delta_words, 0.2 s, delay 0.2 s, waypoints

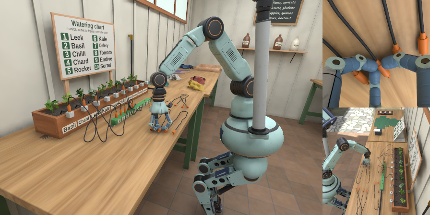R 12 416 791, 7 99 -16, 29 -17 -94, 6, tips 0 -6 131, 14 9 131, -9 2 130. Base. Camera 418, 2 35 94, 100 -6 0

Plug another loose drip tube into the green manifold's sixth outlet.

R up 13 away 1 tipnear 2 cw 4 close 6t500506495i489492493m509500495 B500500500
